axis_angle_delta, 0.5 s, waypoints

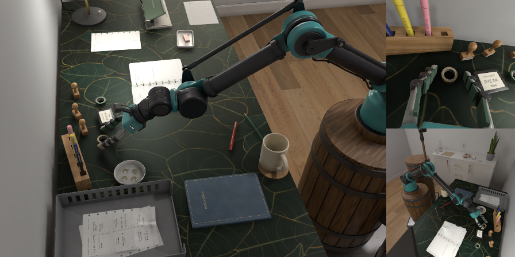R 783 789 24, 49 59 -65, 77 -64 0, 68. Camera -154 1241 1109, 51 -47 -72, -66 -75 3

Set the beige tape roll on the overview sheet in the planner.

position: 0.0 0.0 0.1; gripper: 3.1
